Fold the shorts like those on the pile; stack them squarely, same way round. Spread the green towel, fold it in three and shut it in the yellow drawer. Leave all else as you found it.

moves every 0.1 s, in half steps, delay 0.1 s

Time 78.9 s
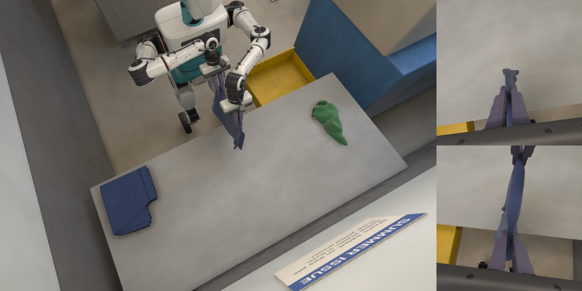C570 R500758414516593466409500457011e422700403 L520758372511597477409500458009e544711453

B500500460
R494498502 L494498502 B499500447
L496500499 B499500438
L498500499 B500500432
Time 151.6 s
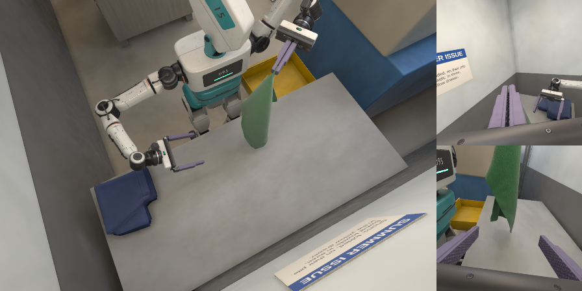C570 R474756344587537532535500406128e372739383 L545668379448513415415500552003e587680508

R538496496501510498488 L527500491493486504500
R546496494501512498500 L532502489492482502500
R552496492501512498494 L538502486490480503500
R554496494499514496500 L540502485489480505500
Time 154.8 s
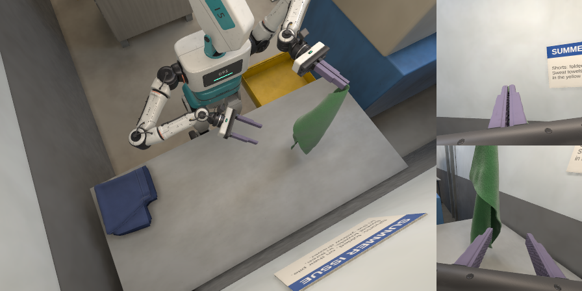C570 R543749356593523470470499405071e411750352 L604672367566496425425498434003e585672488

R530496519499510498500 L531500498502476499500e521508449
R530496521499508498500 L531500500501476502500e523512446
R530496519499508496495 L531502500501476502500e523516446
R529496517499510496500 L529502500502478501500e525520446
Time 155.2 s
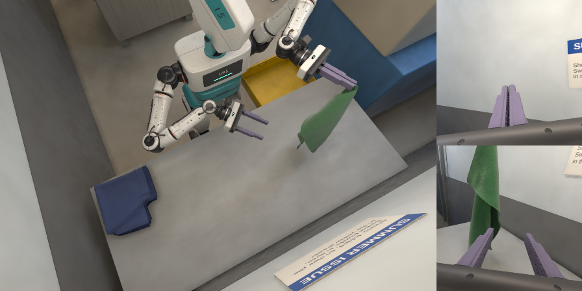C570 R550748360591520464463499407067e425754349 L611672367579498438438499421003e590674477

R530496519499510498500 L529502500502478499500e526524443
R527498517499508498500 L527502501502478499500e525528446
R523498515499506498500 L523502500502482499500e520528451
R517498510499506498500 L515500500500486500500e517524462
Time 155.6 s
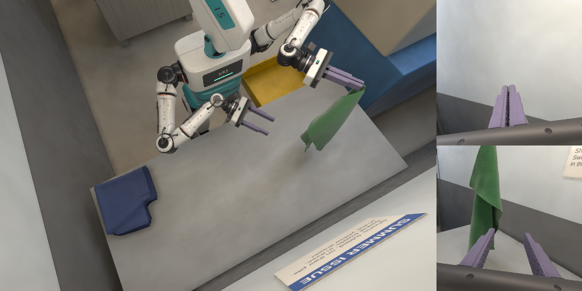C570 R556748364589518458457500410062e439756349 L618673367588500452452499412003e596679465

R512496507499504498497 L511500501500490500500e513518472
R505500505 Le507510486
R501500502500500500497
R499500502
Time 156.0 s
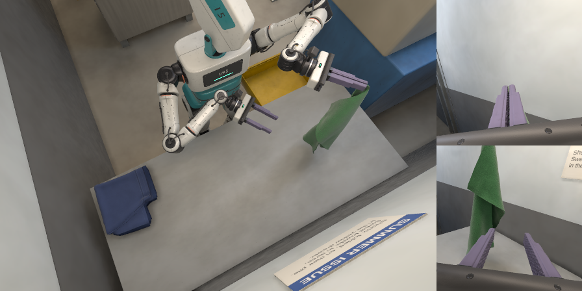C570 R559747366588517455454500411059e445757349 L620673367591500458458500409003e598683459

hold
hold
L500500500
hold
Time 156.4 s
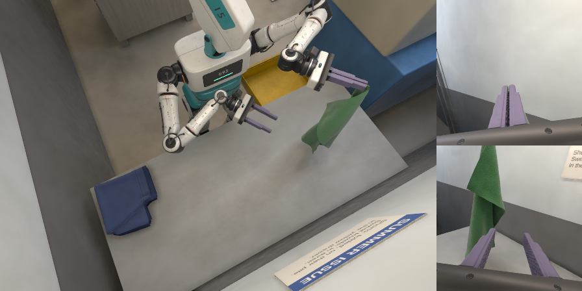C570 R559747366588517455454500411059e445757349 L620673367591500458458500409003e598683459

hold
hold
hold
hold
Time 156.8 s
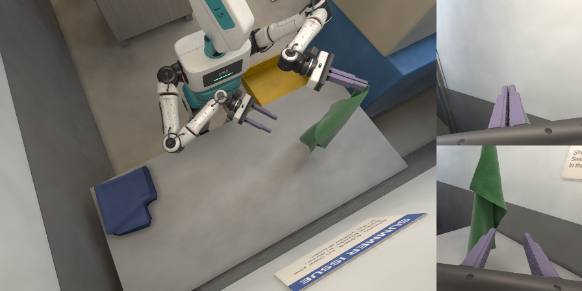C570 R559747366588517455454500411059e445757349 L620673367591500458458500409003e598683459

hold
hold
hold
hold
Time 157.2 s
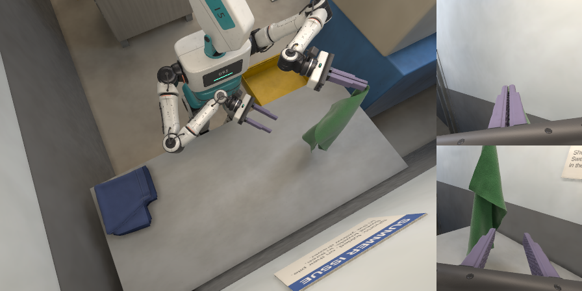C570 R559747366588517455454500411059e445757349 L620673367591500458458500409003e598683459

hold
hold
hold
hold
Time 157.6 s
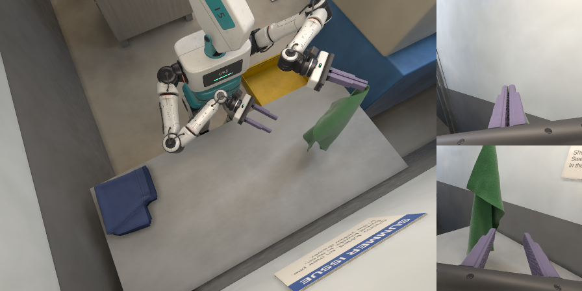C570 R559747366588517455454500411059e445757349 L620673367591500458458500409003e598683459

hold
hold
hold
hold
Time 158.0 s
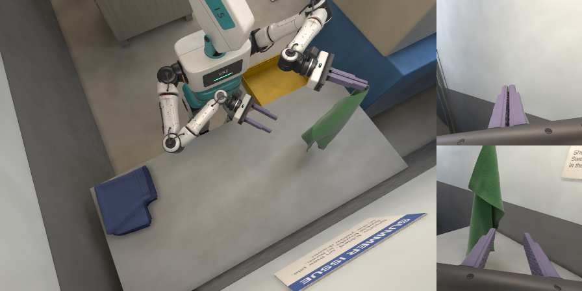C570 R559747366588517455454500411059e445757349 L620673367591500458458500409003e598683459

hold
hold
hold
hold
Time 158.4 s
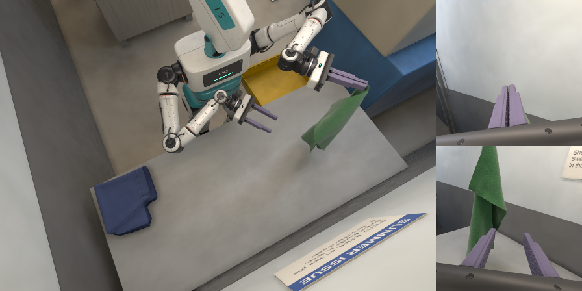C570 R559747366588517455454500411059e445757349 L620673367591500458458500409003e598683459

hold
hold
hold
hold
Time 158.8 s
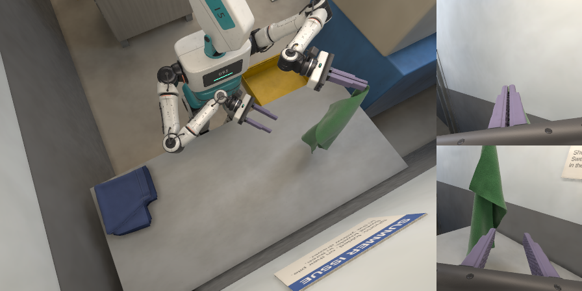C570 R559747366588517455454500411059e445757349 L620673367591500458458500409003e598683459

hold
hold
hold
hold
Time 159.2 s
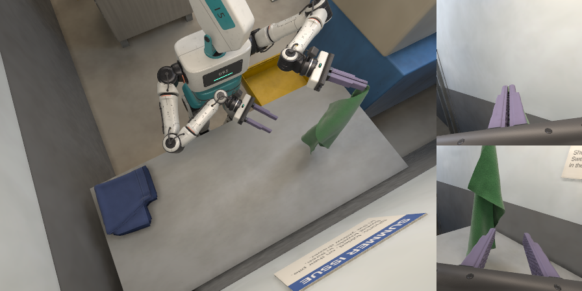C570 R559747366588517455454500411059e445757349 L620673367591500458458500409003e598683459

hold
hold
hold
hold
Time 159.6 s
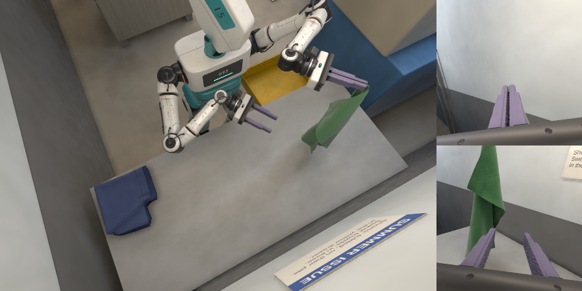C570 R559747366588517455454500411059e445757349 L620673367591500458458500409003e598683459

hold
hold
hold
hold
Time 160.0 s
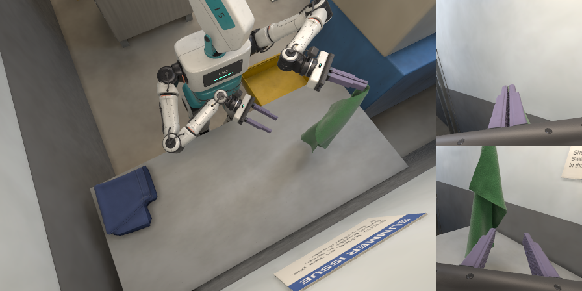C570 R559747366588517455454500411059e445757349 L620673367591500458458500409003e598683459

hold
hold
hold
hold
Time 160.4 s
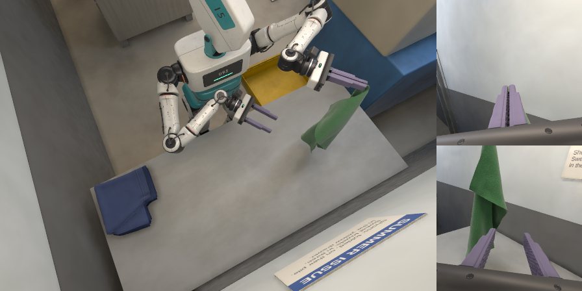C570 R559747366588517455454500411059e445757349 L620673367591500458458500409003e598683459

hold
hold
hold
hold
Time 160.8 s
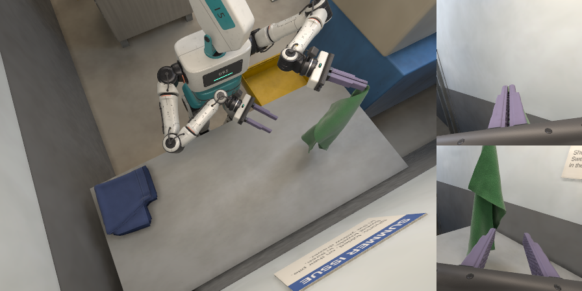C570 R559747366588517455454500411059e445757349 L620673367591500458458500409003e598683459

hold
hold
hold
hold
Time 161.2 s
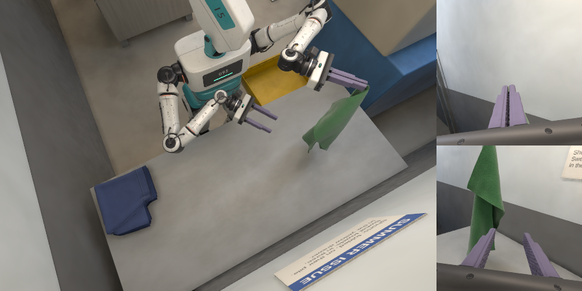C570 R559747366588517455454500411059e445757349 L620673367591500458458500409003e598683459

hold
hold
hold
hold
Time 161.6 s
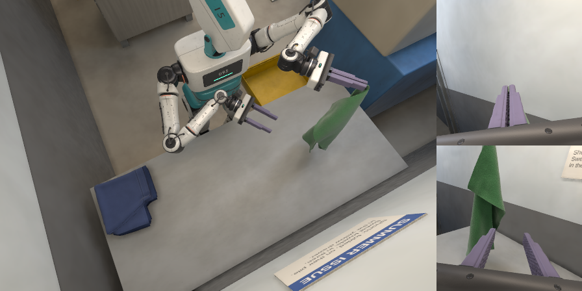C570 R559747366588517455454500411059e445757349 L620673367591500458458500409003e598683459

hold
hold
hold
hold
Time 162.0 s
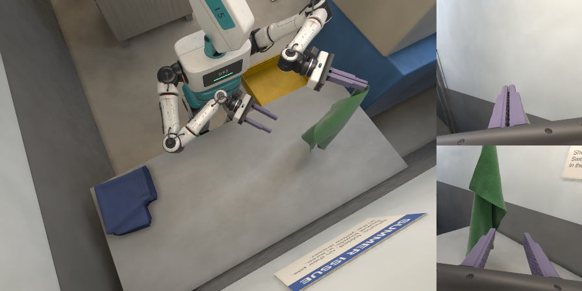C570 R559747366588517455454500411059e445757349 L620673367591500458458500409003e598683459

hold
hold
hold
hold
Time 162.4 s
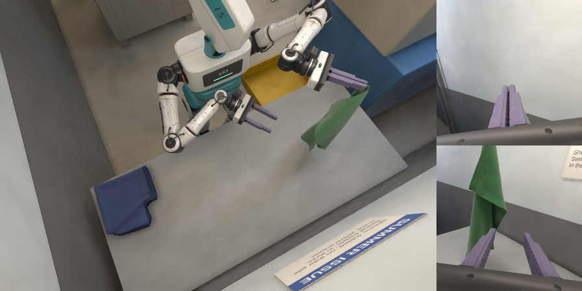C570 R559747366588517455454500411059e445757349 L620673367591500458458500409003e598683459

hold
hold
hold
hold
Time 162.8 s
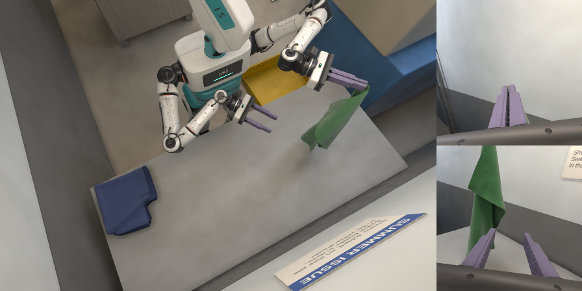C570 R559747366588517455454500411059e445757349 L620673367591500458458500409003e598683459

hold
hold
hold
hold
